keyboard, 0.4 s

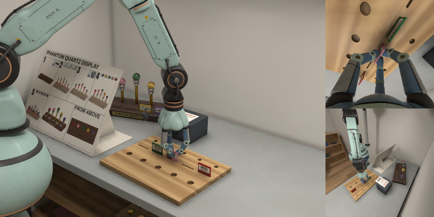R 37 639 1194, 0 100 0, 68 0 74, 7, tips 0 -10 147, 11 6 147, -10 7 147. Base. Camera 683, 0 38 92, 100 -1 0

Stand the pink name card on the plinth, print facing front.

> r9 x7 thumb 0 4 -4 index -5 -2 -4 middle 9 -5 -4
